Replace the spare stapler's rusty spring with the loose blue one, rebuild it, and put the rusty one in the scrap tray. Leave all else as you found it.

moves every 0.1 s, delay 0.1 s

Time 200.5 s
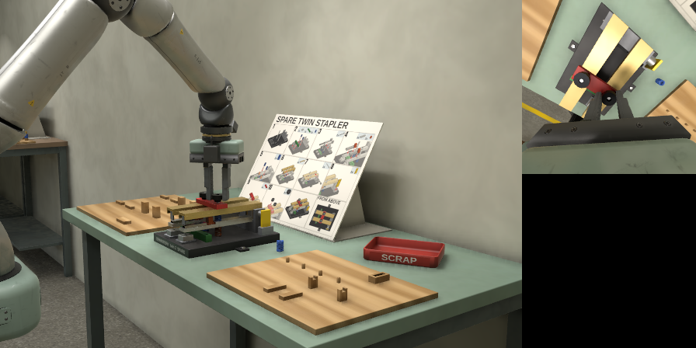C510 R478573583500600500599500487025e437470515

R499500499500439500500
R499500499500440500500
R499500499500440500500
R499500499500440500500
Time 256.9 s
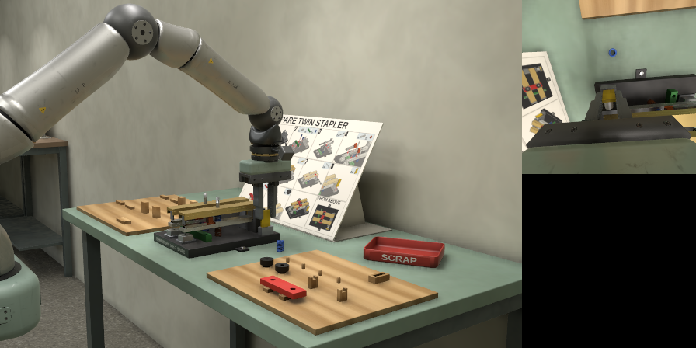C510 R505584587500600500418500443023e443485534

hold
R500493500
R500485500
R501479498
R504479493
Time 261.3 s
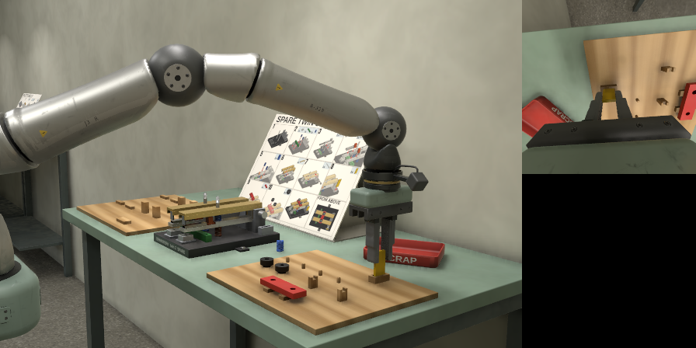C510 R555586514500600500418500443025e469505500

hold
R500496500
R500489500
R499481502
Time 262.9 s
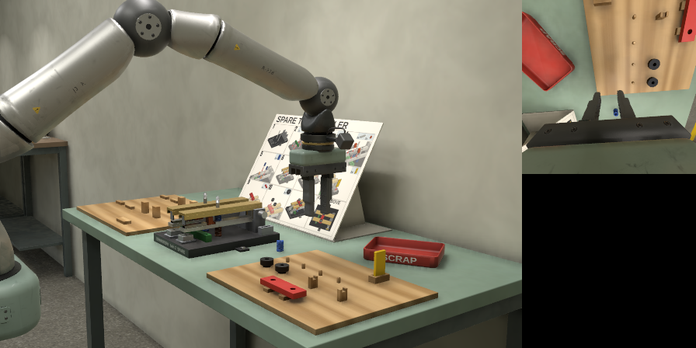C510 R527574555500600500418500443030e450483519

R470499544
R470499545
R470500544
R471501542
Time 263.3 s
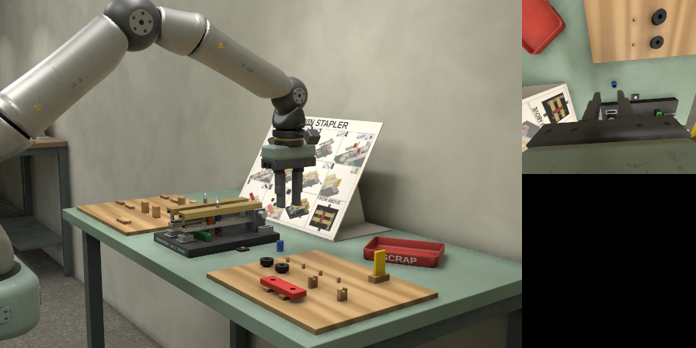C510 R513574575500600500418500443030e444482528

R475501537
R482505527
R490510514
R496511505
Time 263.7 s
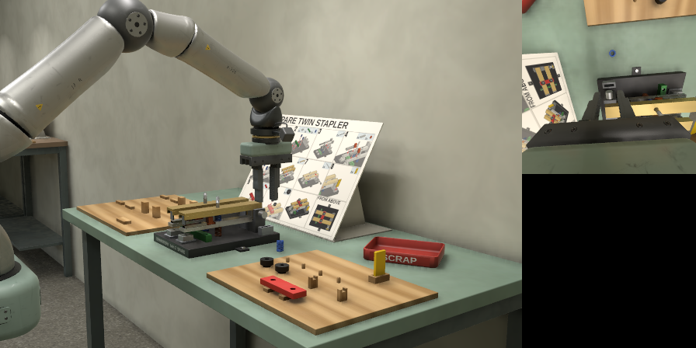C510 R504575588500600500418500443030e441482533

R500507501
R500503500
R500501500
hold
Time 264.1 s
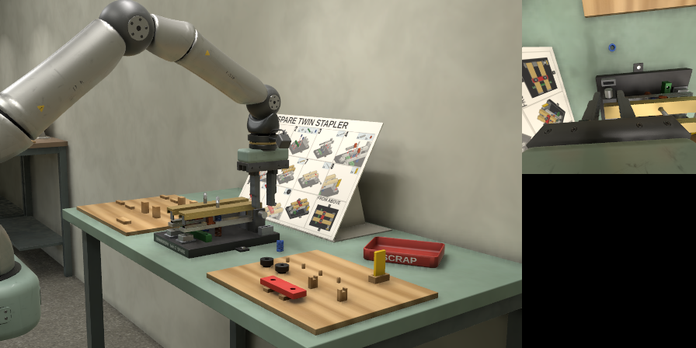C510 R503578589500600500418500443030e441484534

hold
R500507500
R500514499
R501517499
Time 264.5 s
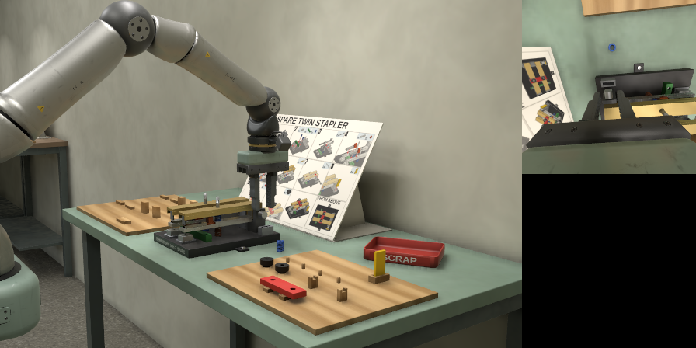C510 R503580589500600500418500443030e441484535

R500515499
R500510500500501500500
R500503500
hold
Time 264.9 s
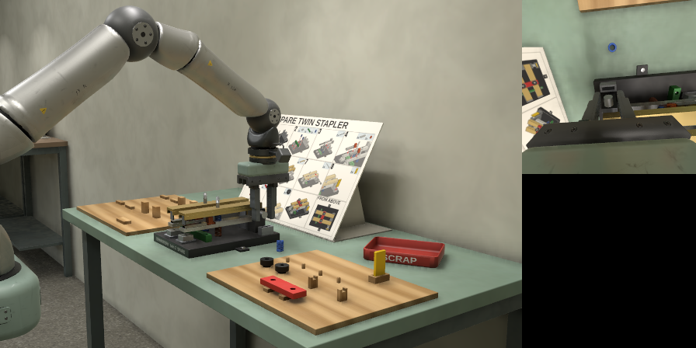C510 R503585589500600500418500443030e443486536

R500499500500500500470
R500500500
hold
hold
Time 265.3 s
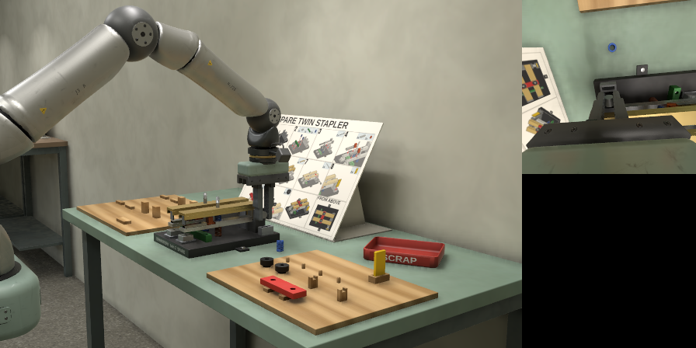C510 R503585589500600500418500443014e443486536

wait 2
R504500494
R508500488e505499491
R512500483
R514500480
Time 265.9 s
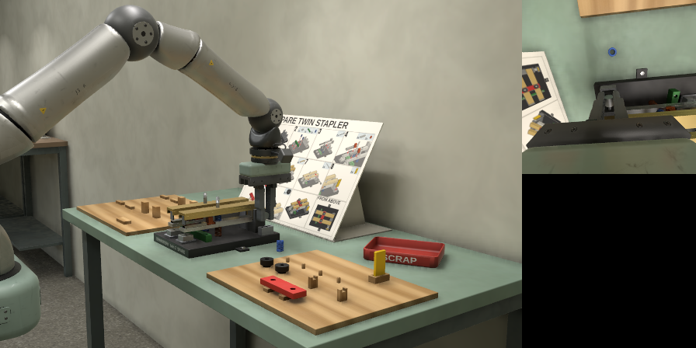C510 R505585587500600500418500443014e444486534

R515500479
R515500478
R515500478
R515500478
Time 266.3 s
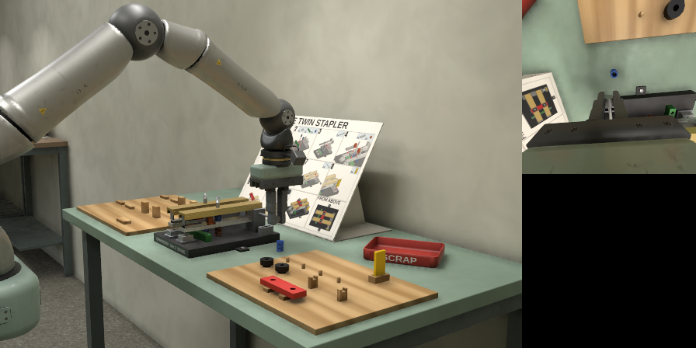C510 R511585578500600500418500443014e447486529

R515500479
R514499479
R512495482
R511491483
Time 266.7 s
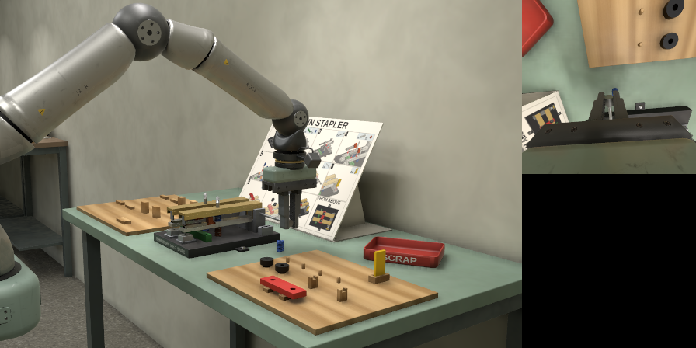C510 R518585567500600500418500443014e450486524

R509491476
R509494465
R510497456
R511499451
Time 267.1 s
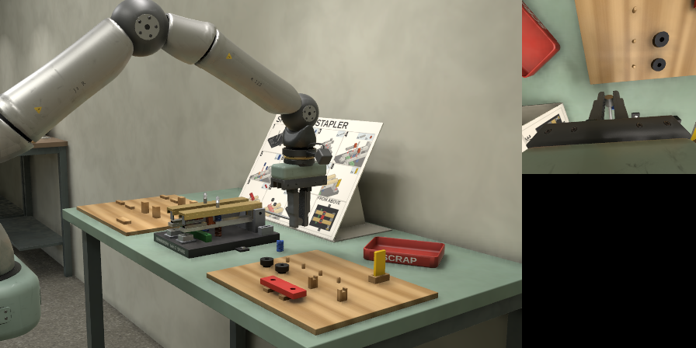C510 R523582555500600500418500443014e450483517

R511500449e504494472
R511501449
R511501449
R511500449
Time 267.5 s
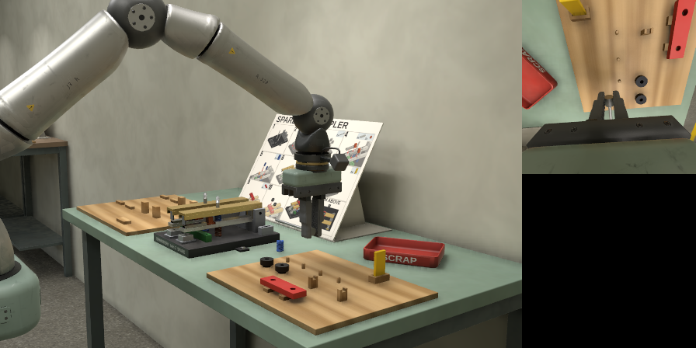C510 R527582535500600500418500443014e452481508

R511500449
R511501449
R511501449
R512500449
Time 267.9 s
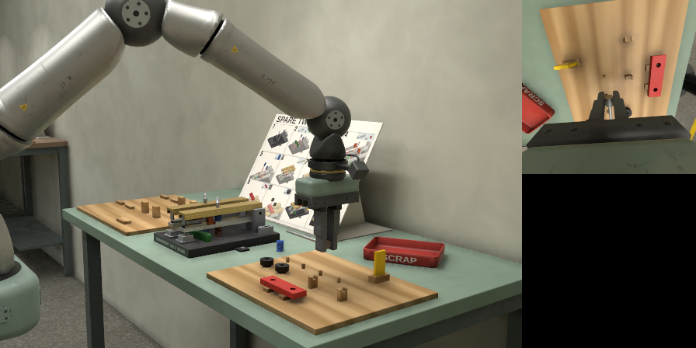C510 R532582513500600500418500443014e454481498

R512501450
R510503455
R507508466
R504513479e506509486
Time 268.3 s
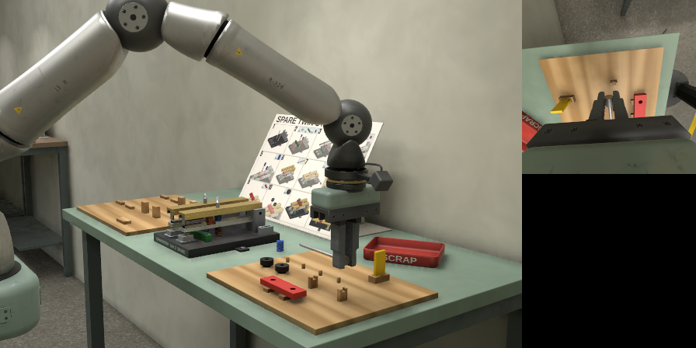C510 R537583489500600500418500443014e457485487

R502516490
R501515496
R501510499
R500506500
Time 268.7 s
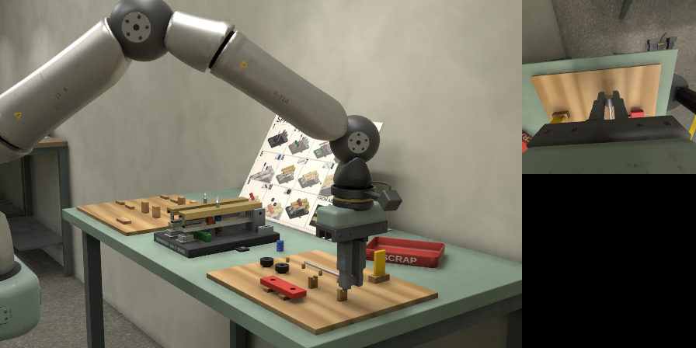C510 R538589485500600500418500443014e459487484

R500502500
hold
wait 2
R500501500
R500503501500499500500
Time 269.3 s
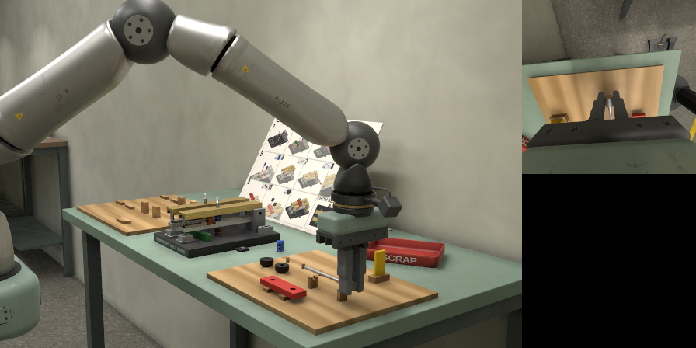C510 R538591485500600500418500443014e459488484

R500504501
R500505501
R500505500
R500505500
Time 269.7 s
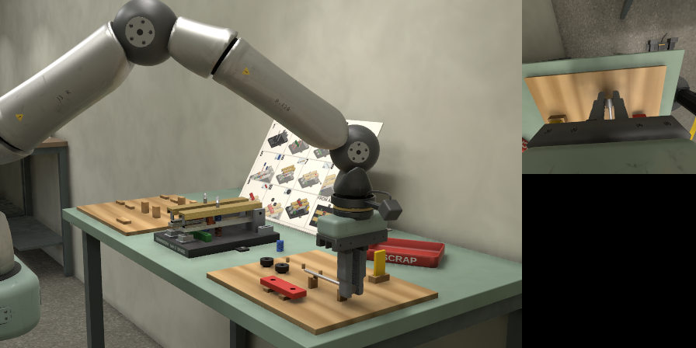C510 R538593485500600500418500443014e460489485

R500503500
R500502500
hold
hold
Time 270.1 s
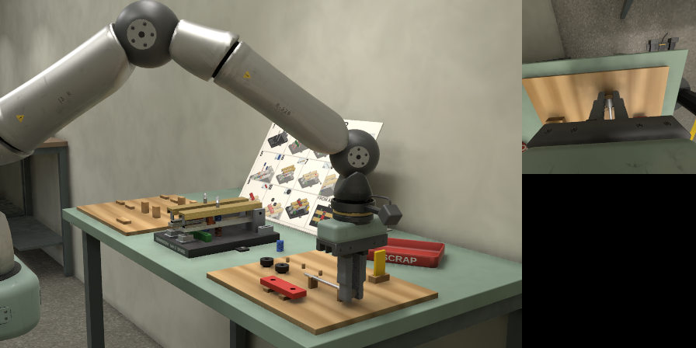C510 R538594485500600500418500443014e460490484

R500500500500499500516
hold
hold
hold
hold
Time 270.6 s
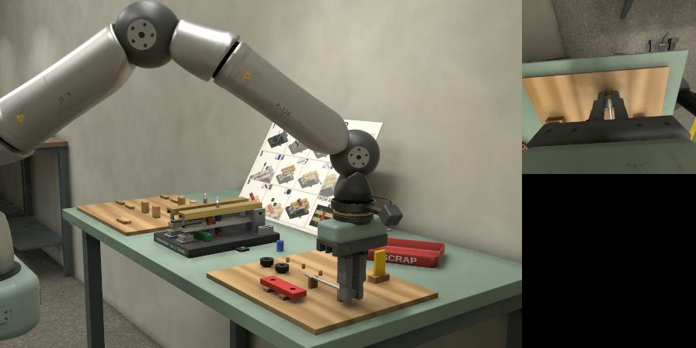C510 R538594485500600500419500442014e460490484

hold
hold
hold
R500497500
R500491501
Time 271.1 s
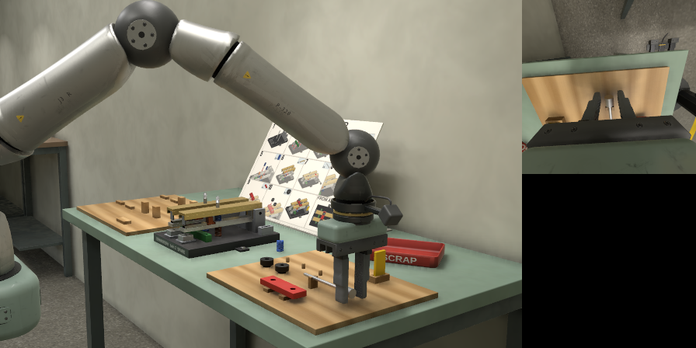C510 R538594485500600500419500442030e460490484

R497485505500498500512
R494481512500495500500
R489482522500490500500
R482487535500485500500
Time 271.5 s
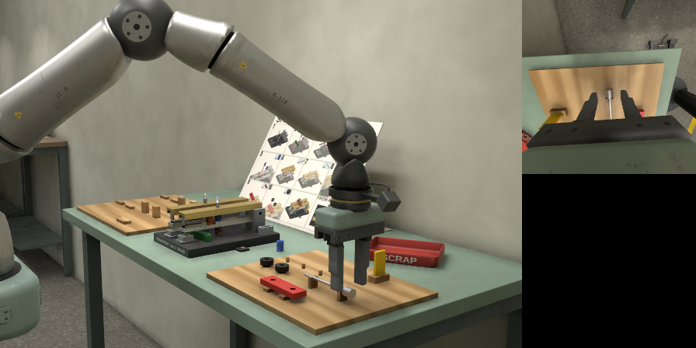C510 R537588488500600500421500439042e458486485

R478490543500482500500
R476492546500480500500
R476493545500480500500
R476493546500480500500
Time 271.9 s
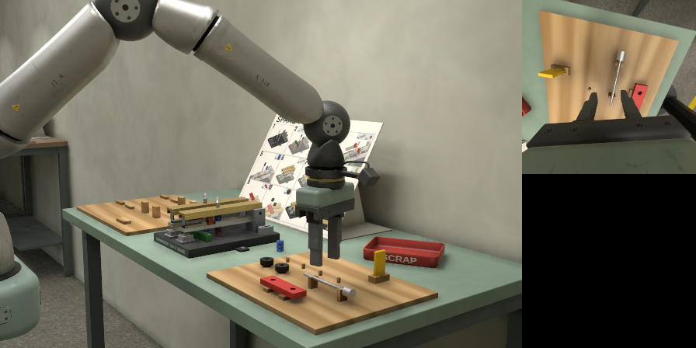C510 R528583505500600500439500421042e451478492

R477492546500480500500
R477493545500480501500e490492511
R477492546500480501500e491493510
R476493546500480500500
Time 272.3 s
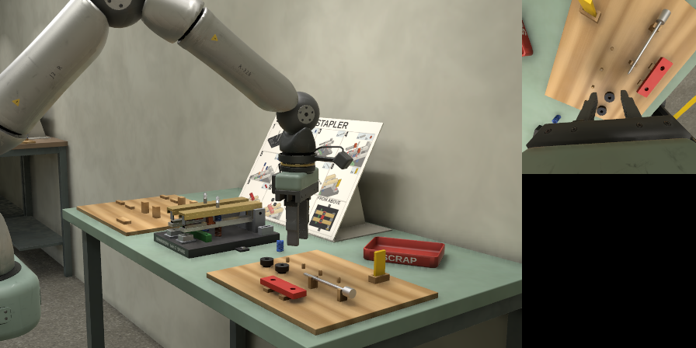C510 R518580525500600500466500406042e446473498

R477492546500480500500
R476493546500480501500
R477493545500481500500
R477492546500480500500
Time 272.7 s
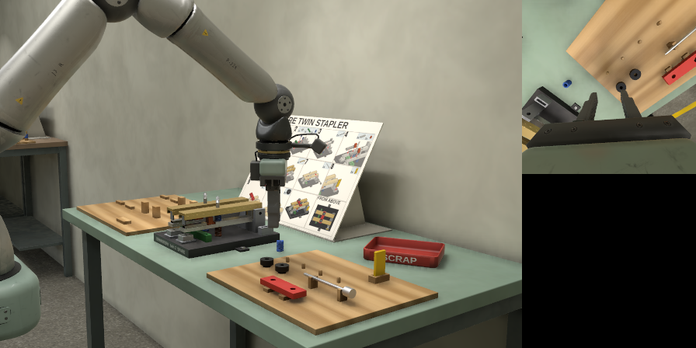C510 R507577545500600499496499400042e442471504

R477492546500480500500
R477493546500480500500
R476493546501480500500e499503514
R476493545500481501500e500505514
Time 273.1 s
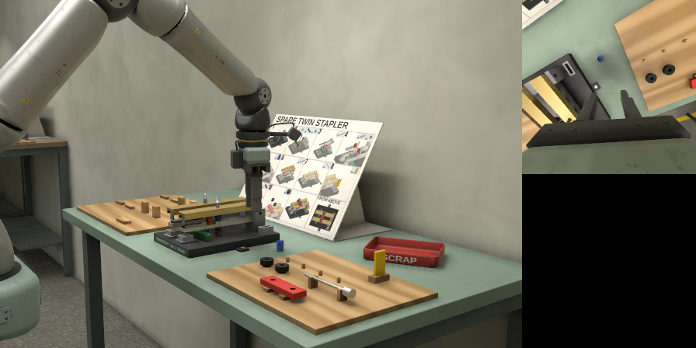C510 R497573566501600499527499404042e439471511

R478494542500482501500
R481497538500484500500
R487502527500488500500
R493508514500494500500
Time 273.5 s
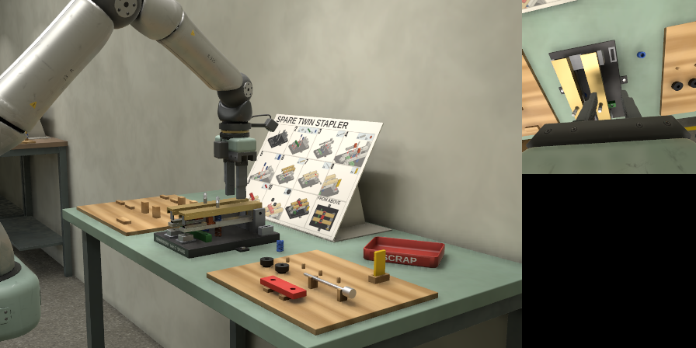C510 R487571584500600500552500415042e439473518

R497509505501498500500
R499506501
R500503500
hold
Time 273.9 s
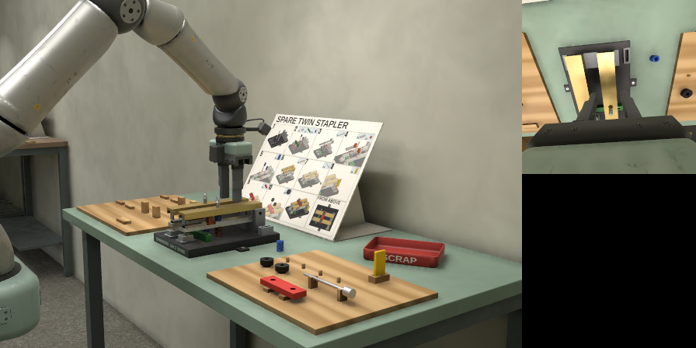C510 R485574588500600500557500418042e440475520

hold
hold
R500506500
R500513500
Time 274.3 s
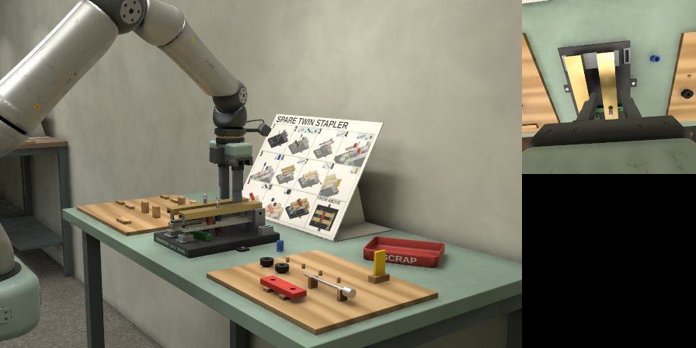C510 R485575588500600500557500418042e440475521

R500515500
R500513499
R500508499
hold
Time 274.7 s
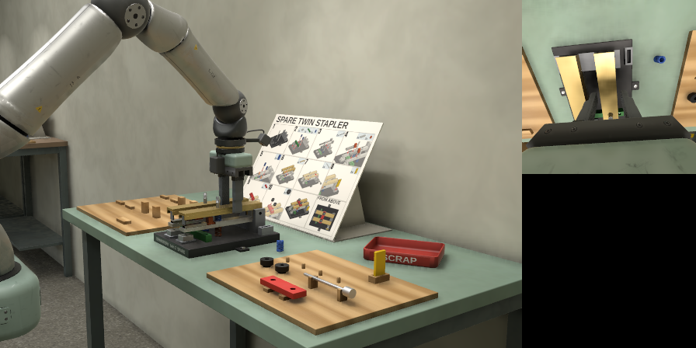C510 R485580587500600500557500418042e442477522

hold
R500499500500499500460
R500500500500499500460
R500500500500500500460
R500500500500500500490
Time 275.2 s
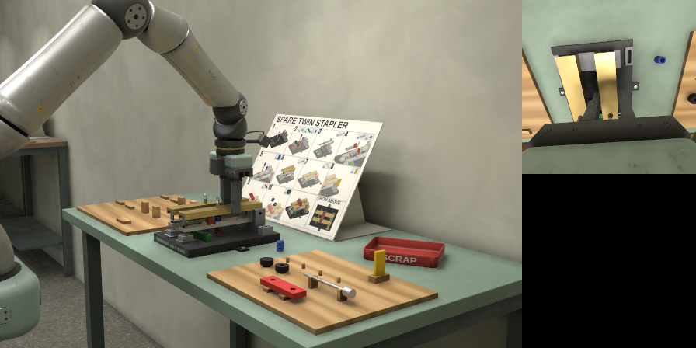C510 R485581588500600500557500418029e442477522

R500500500500500500490
R500500500500500500490
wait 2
R500493501
R500485501
R500478500
R500475500
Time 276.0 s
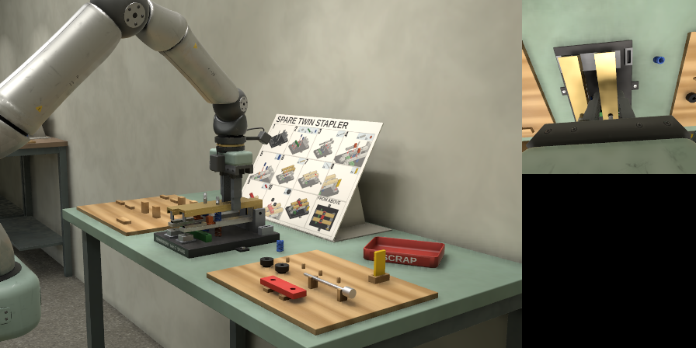C510 R485576588500600500558500418029e440475521

R499474502
R496475507
R488485519
R482496532e499506517
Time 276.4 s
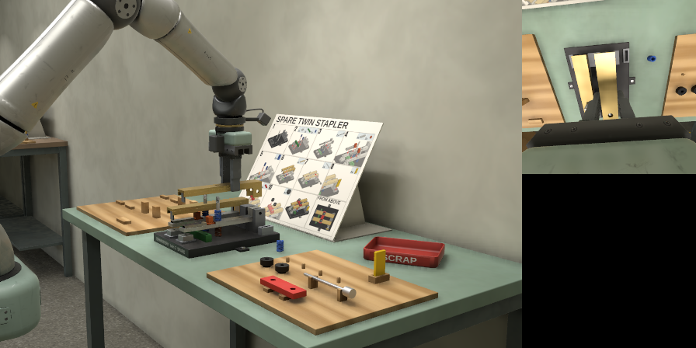C510 R484566590500600500557500418029e437473521

R477503541e500511524
R474507544500501500500e499514528
R473508546
R474508546
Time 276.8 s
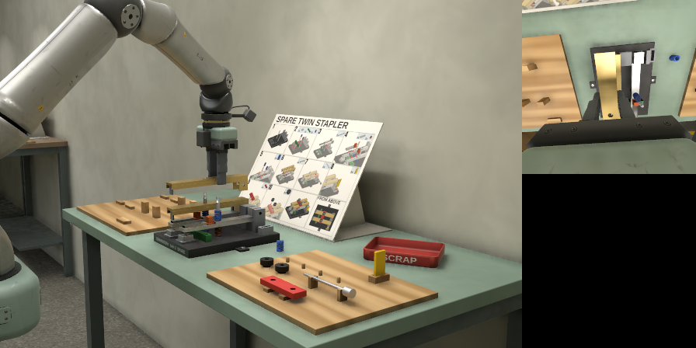C510 R473568608500600500557500418029e436479533

R474508546
R473508546
R473508546
R474508545
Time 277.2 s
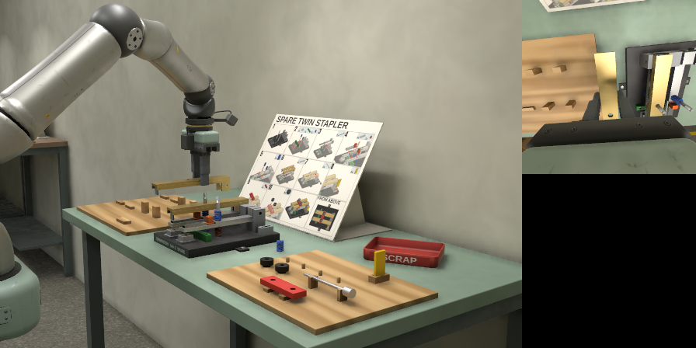C510 R463571626500600500557500418029e434485545

R474509545
R476509542
R481513532
R488516520
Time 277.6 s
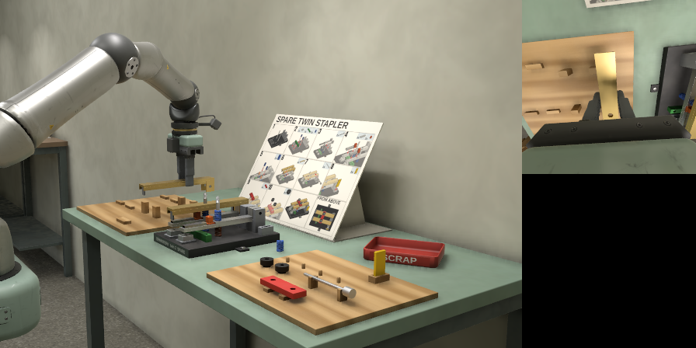C510 R452576645500600500557500418029e428498560

R495517509
R498515503
R500510501
R500505500
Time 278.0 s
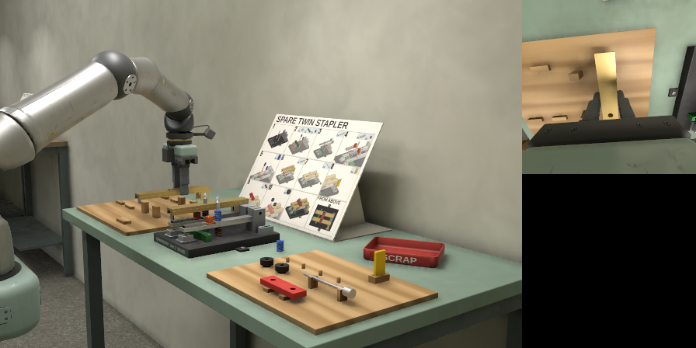C510 R449584651500600500557500418029e426505566

hold
hold
hold
hold
R500503499
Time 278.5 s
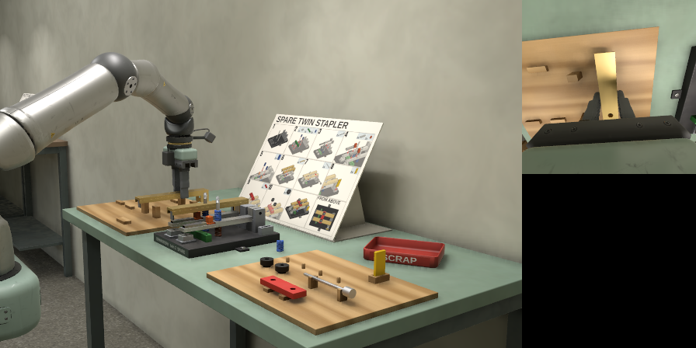C510 R449585651500600500557500418029e426506565

R500508498
R500509497
R500507498500499500500
R500506499
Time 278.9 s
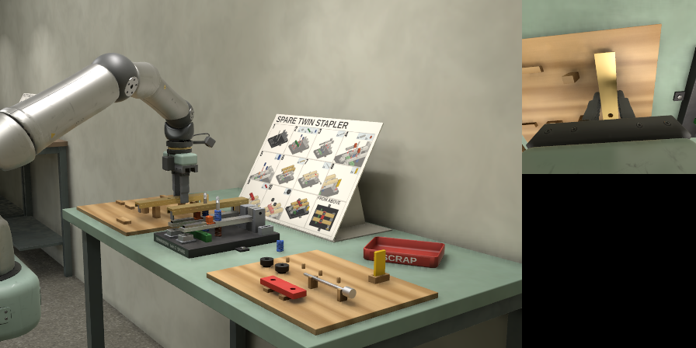C510 R449588650500600500557500418029e427506565

R500506500
R500503500
hold
hold
R500500500500500500513
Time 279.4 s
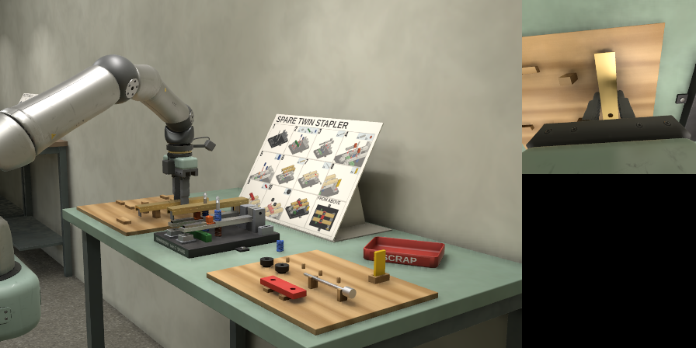C510 R449590650500600500557500418029e427507566

hold
hold
hold
R500497499
R500491499e503497497
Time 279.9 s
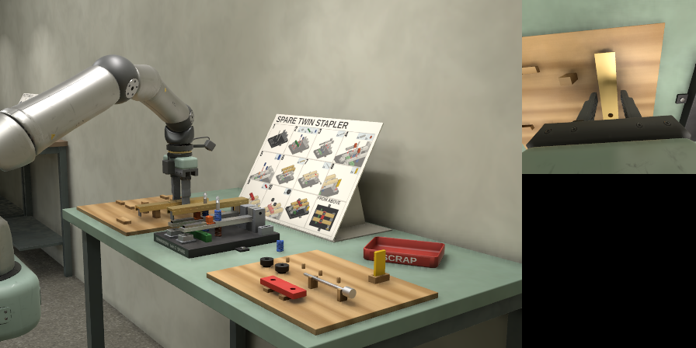C510 R449590650500600500557500418042e427507566

R502484495500500500489
R505479489
R509478477
R514481465
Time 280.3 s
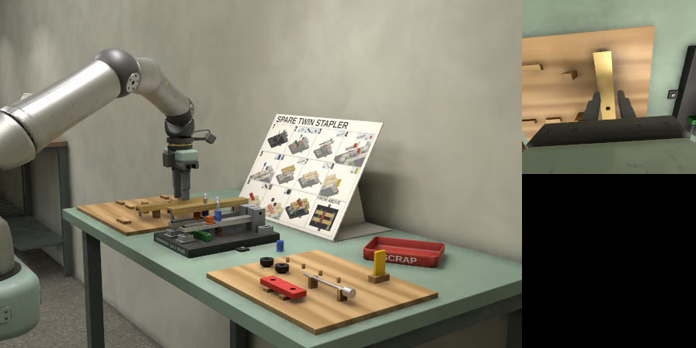C510 R450584648500600500557500418031e429502563

R519484457
R520485455
R519485454
R519485454
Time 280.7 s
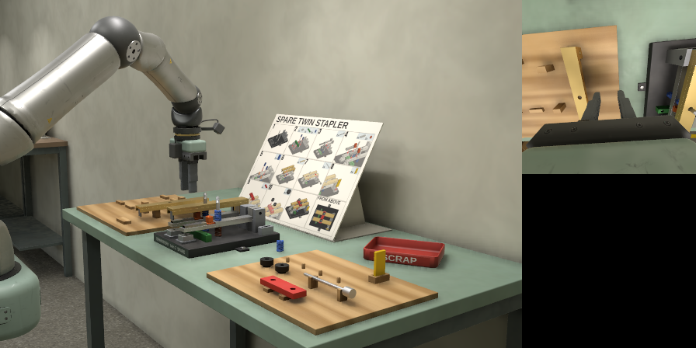C510 R457576630501600500558500418031e432488548

R520485454
R520486455e504479466
R519485455e502481466
R520485454e499482467
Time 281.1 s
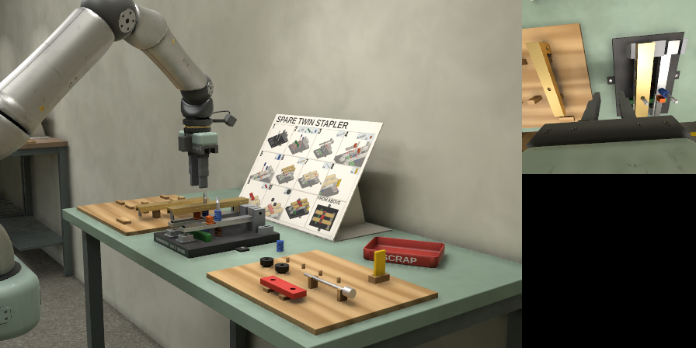C510 R466570610500600501558500418031e434476533

R519486455
R518488457
R515494465
R511503475499501500500
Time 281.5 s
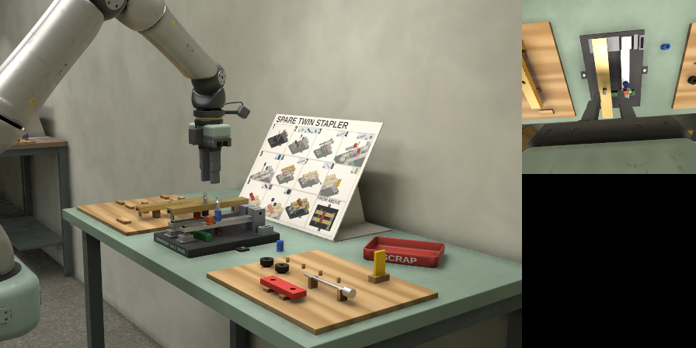C510 R475564589500600501558500418031e432467517

R506513485
R503520492
R502522497
R501521499
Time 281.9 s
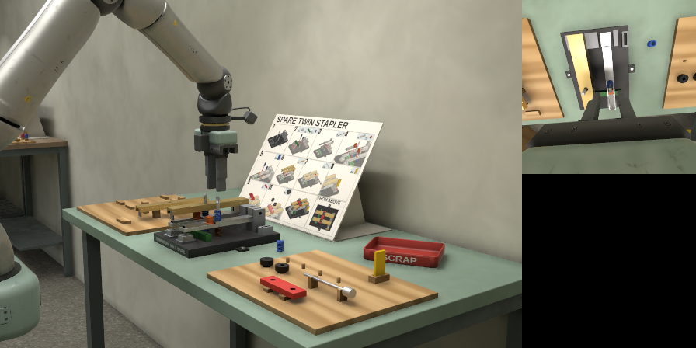C510 R478570583500600500557500418031e434469516

R500515500
R500508500
R500504500
hold
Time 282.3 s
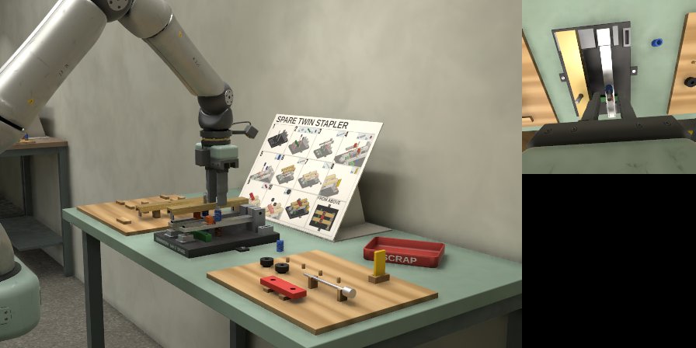C510 R478575583500600500557500418031e436470518

hold
hold
R500505500
R500512501
